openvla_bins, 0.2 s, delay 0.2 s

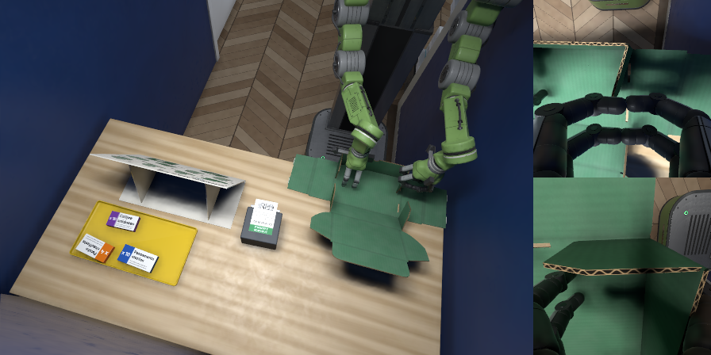R 318 -23 1220, 4 44 90, 27 -87 41, 100, tips 18 -59 145, 18 57 146, -18 56 146, -18 -56 147. L 494 24 1130, -16 40 90, 95 31 4, 0, tips 19 10 123, 18 -4 118, -18 -7 120, -18 6 120. Base. Camera 1101, 2 -43 -90

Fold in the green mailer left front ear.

128 128 128 128 128 128 196 128 128 128 128 128 128 128 128 128 128 128 128 128 129 126 128 130 127 65 128 128 128 128 128 128 128 128 128 128 128 128 128 128 128
